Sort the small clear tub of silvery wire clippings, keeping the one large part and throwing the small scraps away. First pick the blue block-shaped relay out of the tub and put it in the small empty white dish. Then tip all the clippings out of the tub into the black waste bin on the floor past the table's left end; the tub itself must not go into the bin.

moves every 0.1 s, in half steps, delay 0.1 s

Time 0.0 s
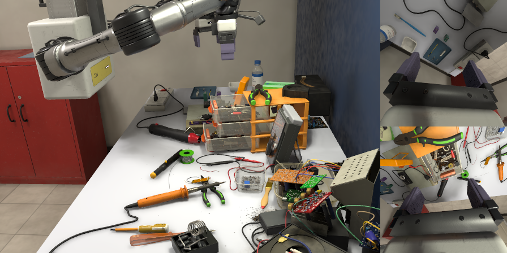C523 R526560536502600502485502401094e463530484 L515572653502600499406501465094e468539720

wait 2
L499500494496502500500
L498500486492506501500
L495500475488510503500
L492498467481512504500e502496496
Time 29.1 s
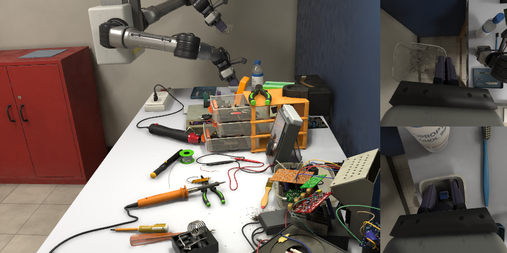C523 R550635694546588493486500401030e492568629 L542571746564577497472520406002e500529828

R490438499500498498500 L493590521500492500500
R490422497500496498500 L493602525502492500500
R493410493500496496500 L493606525502494500500
R493400493500496496500e491440479 L493608527500494500500
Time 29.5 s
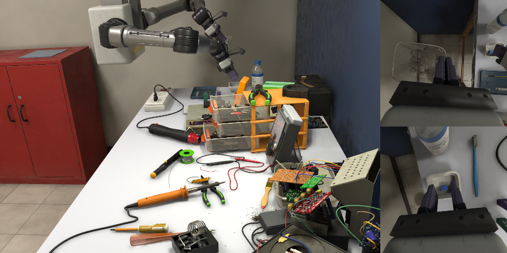C523 R548622693547588494487500401030e491560625 L541589751564577501476521405002e502538830

R491398491498494496500e488436480 L491606527500492500500
R490398485499494494500e481440472 L489606527502492500500
R487402474501494494509e474444465 L487608527502492500500
R482410453501494494500e464454451 L483606524500492500500
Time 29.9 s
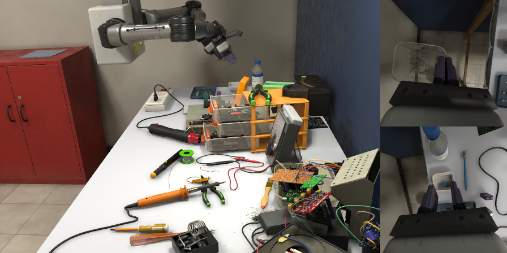C523 R546600691551586496491500400030e488548620 L539612757564577505481521404002e502551832

R477422437499492494523e451464436 L479606524500492500500
R471442422499492494500 L471604523500494500500
R470458414501494494531 L465604522500494500500
R469470408500494496500 L461602523502492500500e495560493
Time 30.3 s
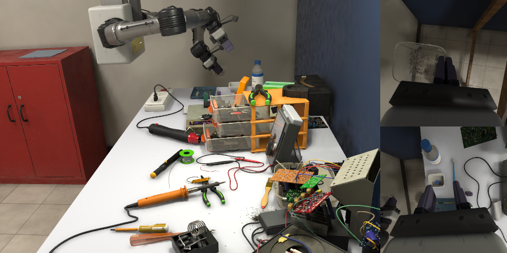C523 R541583679555583498496500400044e478540607 L535635762564577508486521403002e502565832

R467476405500494496526 L455600521502492500500e493562491
R467478403501494494500 L449596518500492500500e489564491
R467480403499496494519 L443594517500492500500e487564492
R468482412498496496500 L440590517500494500500
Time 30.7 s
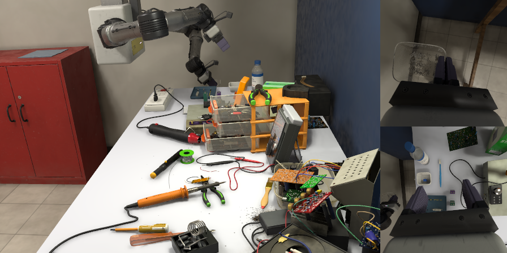C523 R534577658559581501501501400079e460540591 L525656766563577512492522403002e500578831

R473482420500496496506 L436588516500494500500
R481486439500496496500 L432586516500494500500
R489492460 L428584513500494500500e465574492
R494496481 L426582513500494500500e454578496
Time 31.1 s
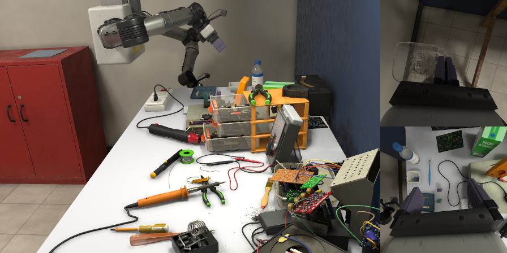C523 R528573642561579503504501400094e444543581 L512675770562577515497522402002e495593829

L424580513500492500500e455574492
L424578513502494500500
L424580511500494500500
L426580511500494500500
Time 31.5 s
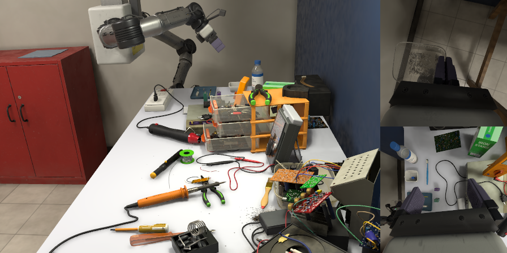C523 R527573639561579503504500400094e441543580 L496693773562577518502522402002e486608827

L424580513500494502500
L424580511500494502500e444560483
L424580513500494500500e433562488
L422580513500494500500
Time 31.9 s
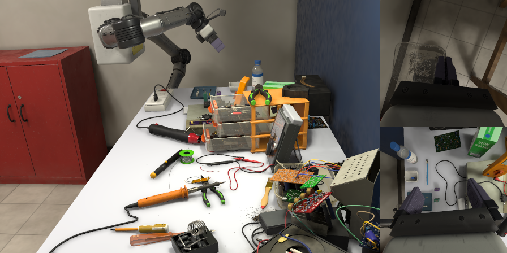C523 R527573639561579503504500400094e441543580 L480710776560577521506522403002e476621823

L422578513500494500500
L428574509500494500500
L437568508500494502500
L451550506500496502500
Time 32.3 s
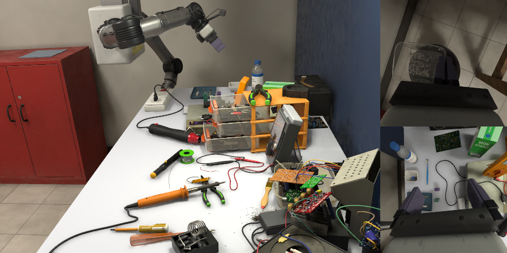C523 R527573639561579503504500400094e441543581 L464727778560576524511522403002e462633818

L467532506500498500500
L485516504500498500500
hold
hold
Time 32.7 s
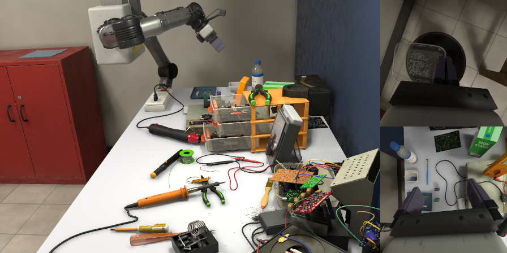C523 R527573639561579503504500400094e441543581 L456735780559577525513522403002e456638814

hold
L502498498490496499500
L507496495480490498500
L511496495472486497500
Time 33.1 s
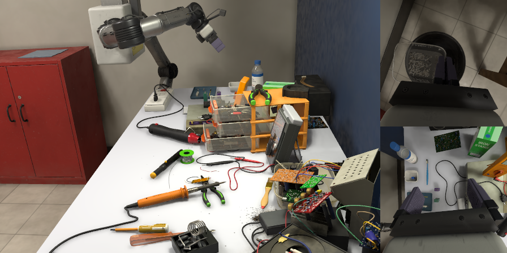C523 R527573639561579503504500400094e441543581 L456735779559577524514519403002e456637815

L513496494468486494500
L511496493466484494500
L509494491464484496500e502490520
L511492495464484496500
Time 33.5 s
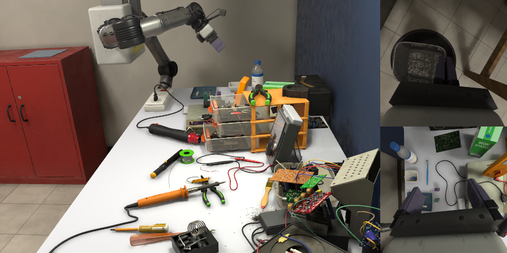C523 R527573640561579503504500400094e441543581 L459734778559580513525497403002e455636820

L512492497466484494500
L512492503466484494500
L509490505464484496500
L509488509464484496500
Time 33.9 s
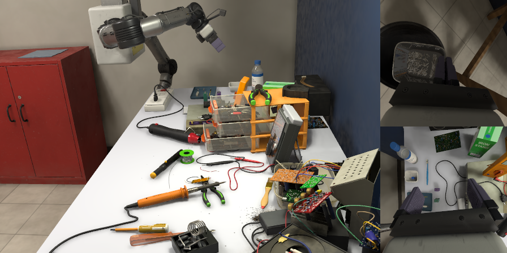C523 R527573639561579503504500400094e441543580 L461733777561579499536471411002e455633825

L511488511466484494500
L511488511466484494500
L508486513466484496500e493488523
L504486517464484496500e493488523
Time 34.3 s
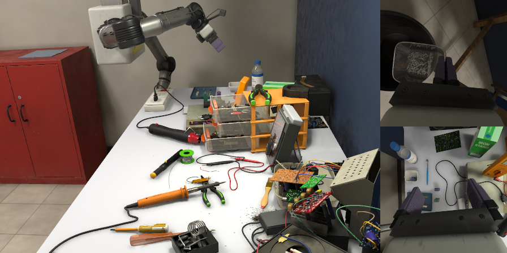C523 R527573640561579503504500400094e441543580 L463730779565575487545449427002e452630831

L506488521465484494500
L503490525466484494500
L503488529466484494500
L501488528466484496500
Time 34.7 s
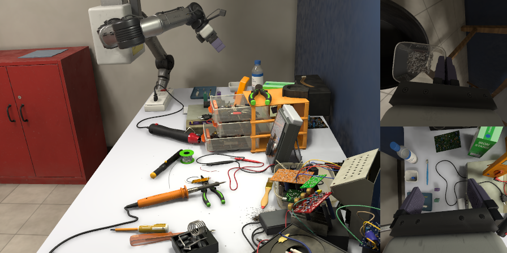C523 R527573639561579503504500400094e441543581 L464727784569568476550431448002e450628836

L501488528464484496500
L501492528465484494500
L498494530466484494500
R500500500 L496496530466484496500
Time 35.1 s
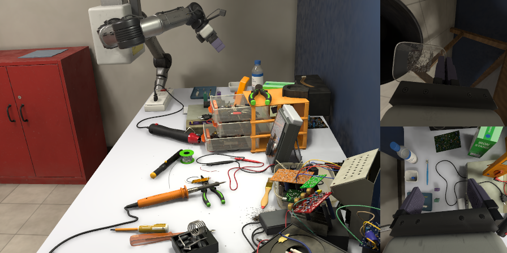C523 R527573640561579503504500400094e441543580 L465725790575558468552419474002e446626840

L494498532466482496500
L494500532465482494500e487510492
L492500531465484494500e487512488
L492502529465484494500
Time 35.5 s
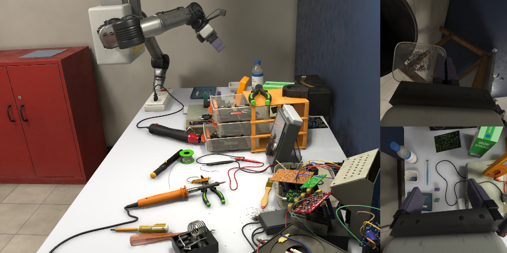C523 R527573640561579503504500400094e441543581 L464725796581547464551414502002e443627840

L492504529466482496500
L490506529466482496500
L489508527466484496500
L487512527466484496500
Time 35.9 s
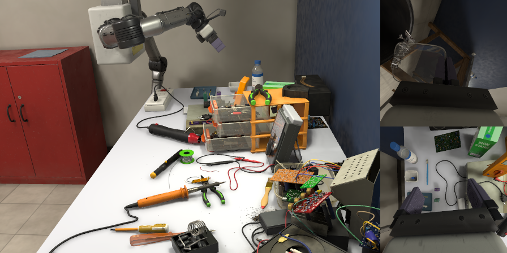C523 R527573640561579503504500400094e441543581 L462725803587535464546416530002e438631837

L487514527466484494500
L489514527465482494500
L487514525466482496500
L489510521472486497500
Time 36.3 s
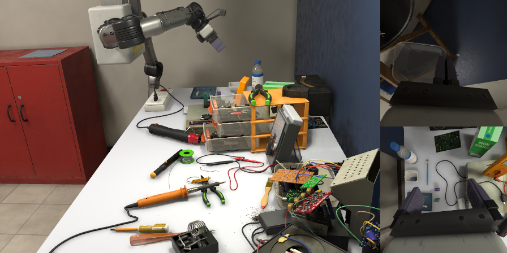C523 R527573640561579503504500400094e441543581 L460728809592522467538426555002e431637829

L492508515480490498500
L497504510488494499500
hold
hold
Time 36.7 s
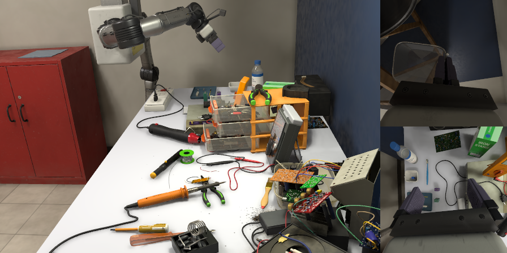C523 R527573639561579503504500400094e441543581 L458730812594516471532435569002e425641822

hold
hold
hold
hold
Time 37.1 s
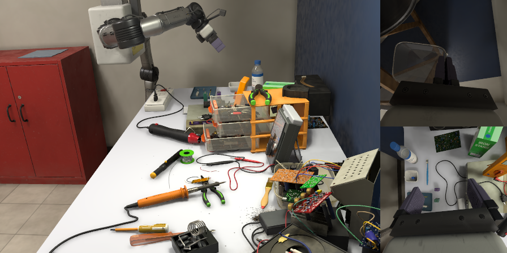C523 R527573640561579503504500400094e441543581 L458730812594516471532436569002e425641822

L503496492510504501500
L506490483520510502500
L511484477528514505500
L511482473532516506500
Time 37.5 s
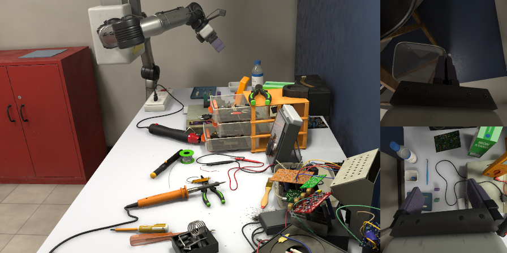C523 R527573639561579503504500400094e441543581 L458729810593519470535431564002e428639826

L510480471534518504500
L510480469534518504500
L510482469534516504500e536470533
L510482471534516504500
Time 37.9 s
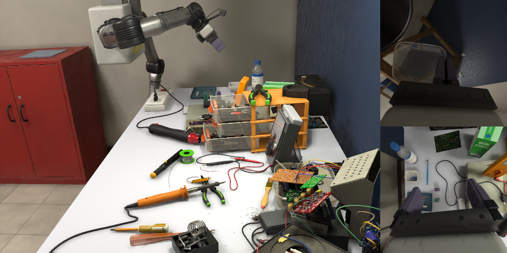C523 R527573640561579503504500400094e441543581 L461725804589530465544420540002e435632836

L511482473534516504500
L509480473534518506500
L510480471534518506500
L511482473534516504500
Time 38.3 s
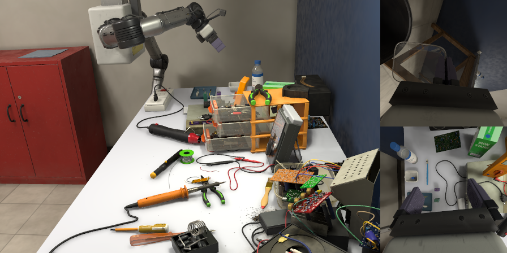C523 R527573640561579503504500400094e441543581 L463721798583542464550414513002e442626842

L516482472534516504500
L518482472534516504500
L522480472534516504500
L523480475534516504500e532482506
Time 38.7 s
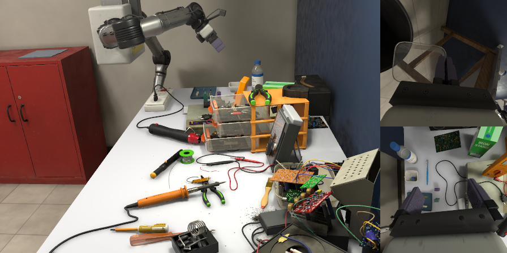C523 R527573639561579503504500400094e441543581 L465717792577554466552416486002e446622846

L527480475534518506500
L529480473535518506500
L531478474536516504500
L533478474534516504500
